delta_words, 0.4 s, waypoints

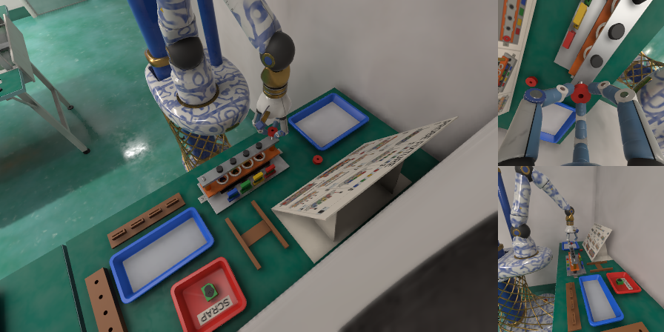R 43 535 460, 0 100 1, -58 -1 82, 25, tips 0 -20 146, 18 10 146, -18 10 146. Base. Camera 678, -5 85 53, 100 5 0

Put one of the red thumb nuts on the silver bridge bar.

R down 3 tipaway 0 close 14t500511496i487493494m513493494 B500500500
